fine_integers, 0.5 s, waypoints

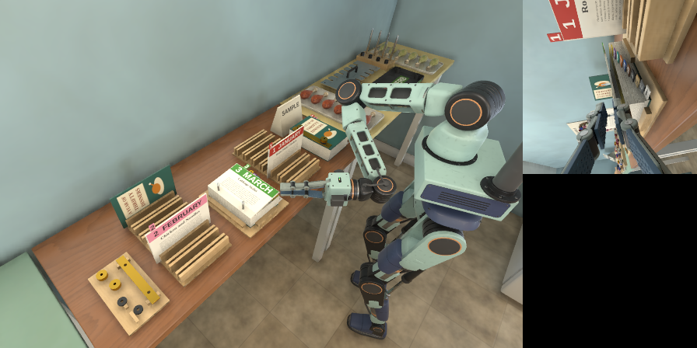R 451 224 72, 96 28 -9, -5 -15 -99, 13. Base. Camera 317 851 744, 24 -68 -69, -94 -35 2
45110,22358,7209,-14925,9698,-10535,1296,0,0,0

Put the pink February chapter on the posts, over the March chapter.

43700,23900,8121,-16608,6421,-11073,2401,-9,-2,-1
